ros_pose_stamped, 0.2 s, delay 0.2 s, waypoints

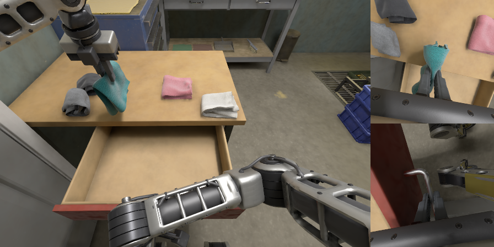R 193 88 710, 11 -1 -99, -99 -1 -11, 10. L 530 219 963, 20 1 -98, 2 -100 0, 9. Base. Head 0 49. Camera 119 -1 1228, 66 0 -75, 0 -100 0
right_pose: {position: {x: 0.1930, y: 0.0882, z: 0.7101}, orientation: {x: -0.711, y: 0.701, z: -0.042, w: 0.034}}
right_gripper: {position: 0.0097}
left_pose: {position: {x: 0.5298, y: 0.2188, z: 0.9626}, orientation: {x: -0.995, y: -0.010, z: -0.102, w: 0.003}}
left_gripper: {position: 0.0093}
base: {forward: 0.0000, left: 0.0000, turn_left: 0.000}
head: {pan: -0.001, tilt: 0.851}

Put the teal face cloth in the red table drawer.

right_pose: {position: {x: 0.1886, y: 0.0911, z: 0.7112}, orientation: {x: -0.714, y: 0.699, z: -0.027, w: 0.037}}
right_gripper: {position: 0.0207}
left_pose: {position: {x: 0.5293, y: 0.2196, z: 0.9628}, orientation: {x: -0.995, y: -0.011, z: -0.102, w: 0.005}}
left_gripper: {position: 0.0059}
base: {forward: -0.0005, left: 0.0000, turn_left: 0.000}
head: {pan: -0.003, tilt: 0.853}
